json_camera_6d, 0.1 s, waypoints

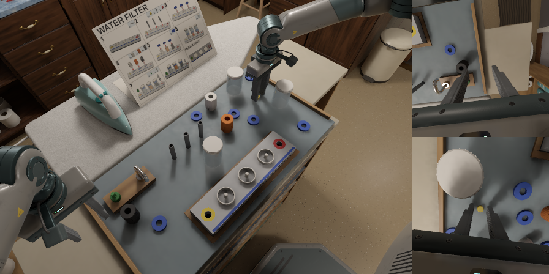R 194 -157 942, 3 55 83, -72 59 -37, 32. L -255 191 557, 3 55 83, -71 60 -37, 58. Base. Camera 738, -3 -55 -83
{"right": {"position": [0.194, -0.157, 0.942], "rotation": [0.697, 0.585, -0.415, -0.717, 0.593, -0.367], "gripper": 0.032}, "left": {"position": [-0.255, 0.191, 0.557], "rotation": [0.703, 0.580, -0.412, -0.711, 0.598, -0.370], "gripper": 0.058}, "base": [0.000, 0.000, 0.000]}

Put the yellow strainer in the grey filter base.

{"right": {"position": [0.194, -0.157, 0.942], "rotation": [0.701, 0.581, -0.413, -0.712, 0.598, -0.369], "gripper": 0.009}, "left": {"position": [-0.255, 0.191, 0.557], "rotation": [0.703, 0.580, -0.412, -0.710, 0.600, -0.368], "gripper": 0.058}, "base": [0.000, 0.000, 0.001]}
